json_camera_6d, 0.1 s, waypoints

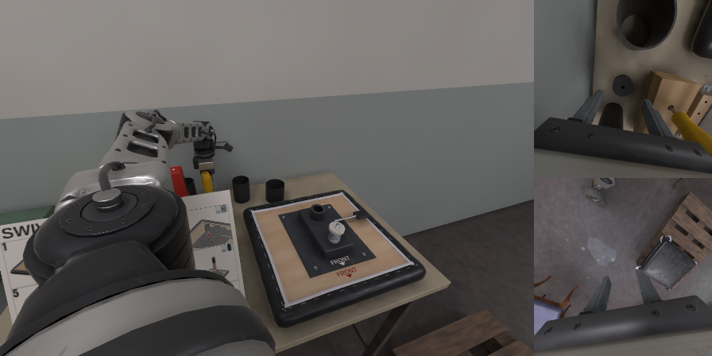R 472 452 -90, 0 84 54, 47 -48 74, 44. L -213 22 787, 0 84 54, 24 52 -82, 68. Base. Head 58 33. Camera 1277, 0 -84 -54
{"right": {"position": [0.472, 0.452, -0.090], "rotation": [-0.884, -0.253, 0.393, 0.468, -0.481, 0.742], "gripper": 0.044}, "left": {"position": [-0.213, 0.022, 0.787], "rotation": [0.970, -0.129, 0.205, 0.243, 0.523, -0.817], "gripper": 0.068}, "base": [0.000, 0.000, 0.000], "head": [1.017, 0.574]}

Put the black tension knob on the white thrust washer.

{"right": {"position": [0.471, 0.452, -0.090], "rotation": [-0.881, -0.255, 0.399, 0.473, -0.482, 0.738], "gripper": 0.044}, "left": {"position": [-0.213, 0.042, 0.800], "rotation": [0.960, -0.153, 0.236, 0.281, 0.522, -0.806], "gripper": 0.068}, "base": [-0.001, 0.000, 0.001], "head": [1.015, 0.574]}
